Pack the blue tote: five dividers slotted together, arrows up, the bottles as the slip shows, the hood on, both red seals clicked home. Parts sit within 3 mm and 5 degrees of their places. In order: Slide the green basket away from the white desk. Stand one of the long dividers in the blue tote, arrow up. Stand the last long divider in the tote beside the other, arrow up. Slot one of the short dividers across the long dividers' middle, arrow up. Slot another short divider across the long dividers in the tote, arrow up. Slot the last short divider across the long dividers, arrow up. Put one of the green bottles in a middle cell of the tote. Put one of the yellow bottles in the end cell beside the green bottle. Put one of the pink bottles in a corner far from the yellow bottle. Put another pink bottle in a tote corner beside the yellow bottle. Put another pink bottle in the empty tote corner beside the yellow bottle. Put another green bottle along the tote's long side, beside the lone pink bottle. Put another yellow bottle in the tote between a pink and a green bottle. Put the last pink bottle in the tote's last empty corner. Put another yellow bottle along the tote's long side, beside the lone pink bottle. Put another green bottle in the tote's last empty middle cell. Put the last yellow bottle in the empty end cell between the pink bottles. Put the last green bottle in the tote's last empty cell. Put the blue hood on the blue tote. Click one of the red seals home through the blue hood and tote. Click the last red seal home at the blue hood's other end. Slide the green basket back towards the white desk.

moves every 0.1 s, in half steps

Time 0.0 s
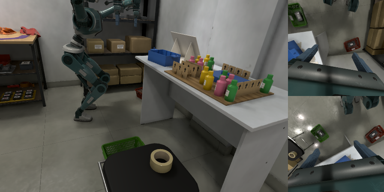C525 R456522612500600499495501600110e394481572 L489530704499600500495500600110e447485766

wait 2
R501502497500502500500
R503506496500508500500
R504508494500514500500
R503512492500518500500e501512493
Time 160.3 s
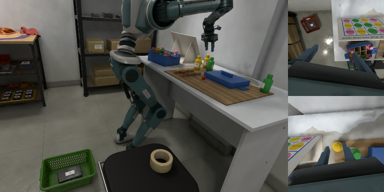C525 R636555582533591523557500418041e604480500 L571505685500600500514500401110e496460682

R501550502
R500560500
R500554500500500500476e505520513
R500534500
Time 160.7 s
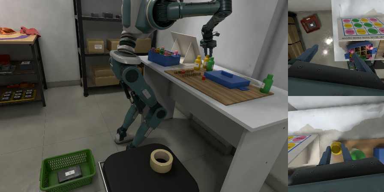C525 R636566582533591523557500418028e606485502 L571505685500600500514500401110e496460682

hold
hold
hold
R500470500
R499432498
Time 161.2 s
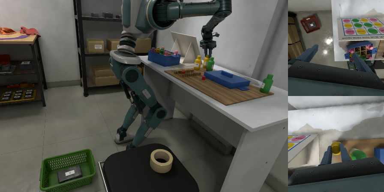C525 R636566582533591523557500418025e605485502 L571505685500600500514500401110e496460682

R498394501
R489382501500498500500
R472380503499494498500e482440482
R453384504499490498500e479440481
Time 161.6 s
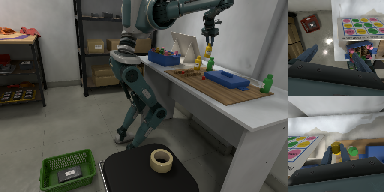C525 R633542582533591524558500419025e603474498 L571505685500600500514500401110e496460682

R431396506500486500500e478446484
R414408508500482500500e478452484
R404420511500480500500e479456490
R399426514500480500500e479458499
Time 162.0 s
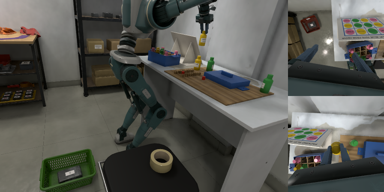C525 R617522584531591528567500426025e598463495 L571505685500600500514500401110e496460682

R391442524500476500500e484464513
R386460536498474501500e489466531
R390490552499472503500e494474555
R399518565501472502500
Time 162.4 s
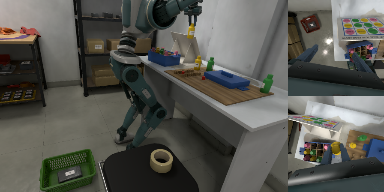C525 R594513591525591532579499439025e595456501 L571505685500600500514500401110e496460682

R413548576501472502500
R427568578501474502500
R439576578501476502500
R446576575502480499500
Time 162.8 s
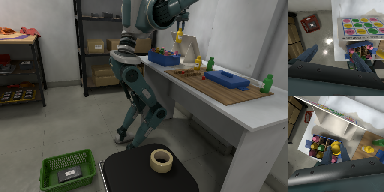C525 R579524605519592536588500453025e597459520 L571505685500600500514500401110e496460682

R456564563502484499500
R467548546501486502500
R483526524501492502500
R496510509
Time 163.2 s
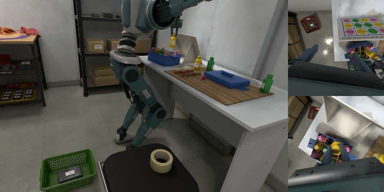C525 R571536617514592538593500464025e596465533 L571505685500600500514500401110e496460682

hold
hold
R500524500501500497500e497502511
R498548501e498512519
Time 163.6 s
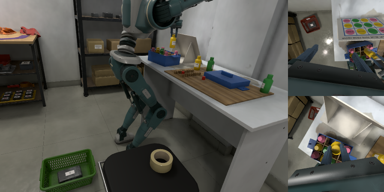C525 R571538617515591538593500464025e596465534 L571505685500600500514500401110e496460682

R498556501499500498500
R500546500
R500534500
R500528500
